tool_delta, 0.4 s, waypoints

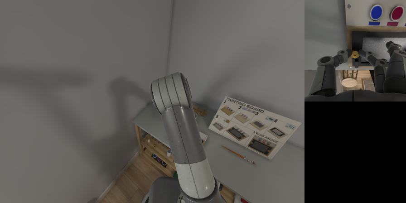R 186 760 482, 2 100 -1, 78 -2 -63, 16, tips 0 -21 174, 30 96 175, 0 19 177, -30 97 175. Base. Camera 807, 0 68 73, 100 0 0

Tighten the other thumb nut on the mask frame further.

R495499500500499499505t500498500i500501500m500502500r500501499 B500500500
